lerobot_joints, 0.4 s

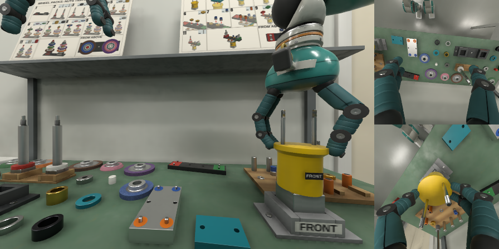R joints 129 77 -89 124 111 -83 31, 403 -173 130, 0 1 -100, 75 66 1, 59, tips 0 -42 145, 12 34 146, -12 33 146. L joints 153 81 -87 108 130 -106 -27, 379 211 320, 1 0 -100, 0 100 0, 126, tips 0 75 145, 12 -74 147, -12 -74 147. Torso joints 409. Base. Head 2 0. Camera 189 2 160, 100 3 0, 3 -100 0
{"right_j1.pos": 129.4, "right_j2.pos": 77.2, "right_j3.pos": -88.7, "right_j4.pos": 124.1, "right_j5.pos": 111.3, "right_j6.pos": -82.5, "right_j7.pos": 30.9, "right_grip.pos": 47, "right_thumb_x.pos": 0.0, "right_thumb_y.pos": -42.5, "right_thumb_z.pos": 145.2, "right_index_x.pos": 11.5, "right_index_y.pos": 33.6, "right_index_z.pos": 146.3, "right_middle_x.pos": -11.5, "right_middle_y.pos": 33.0, "right_middle_z.pos": 146.4, "left_j1.pos": 152.5, "left_j2.pos": 81.4, "left_j3.pos": -86.7, "left_j4.pos": 108.2, "left_j5.pos": 130.1, "left_j6.pos": -105.9, "left_j7.pos": -26.5, "left_grip.pos": 100, "left_thumb_x.pos": 0.0, "left_thumb_y.pos": 75.1, "left_thumb_z.pos": 145.5, "left_index_x.pos": 11.5, "left_index_y.pos": -74.0, "left_index_z.pos": 146.6, "left_middle_x.pos": -11.5, "left_middle_y.pos": -74.0, "left_middle_z.pos": 146.6, "t1.pos": 408.6, "forward.pos": 0.0, "left.pos": 0.0, "turn_left.pos": 0.0, "pan.pos": 1.6, "tilt.pos": 0.1}

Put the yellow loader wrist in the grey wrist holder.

{"right_j1.pos": 128.3, "right_j2.pos": 77.0, "right_j3.pos": -89.0, "right_j4.pos": 124.6, "right_j5.pos": 110.1, "right_j6.pos": -81.6, "right_j7.pos": 31.2, "right_grip.pos": 35, "right_thumb_x.pos": 0.0, "right_thumb_y.pos": -19.1, "right_thumb_z.pos": 141.4, "right_index_x.pos": 11.5, "right_index_y.pos": 15.3, "right_index_z.pos": 142.3, "right_middle_x.pos": -11.5, "right_middle_y.pos": 14.8, "right_middle_z.pos": 142.5, "left_j1.pos": 152.5, "left_j2.pos": 81.4, "left_j3.pos": -86.7, "left_j4.pos": 108.3, "left_j5.pos": 130.1, "left_j6.pos": -105.9, "left_j7.pos": -26.5, "left_grip.pos": 100, "left_thumb_x.pos": 0.0, "left_thumb_y.pos": 75.2, "left_thumb_z.pos": 145.4, "left_index_x.pos": 11.5, "left_index_y.pos": -74.1, "left_index_z.pos": 146.5, "left_middle_x.pos": -11.5, "left_middle_y.pos": -74.1, "left_middle_z.pos": 146.5, "t1.pos": 408.7, "forward.pos": -0.1, "left.pos": 0.1, "turn_left.pos": 0.0, "pan.pos": 1.6, "tilt.pos": 0.0}
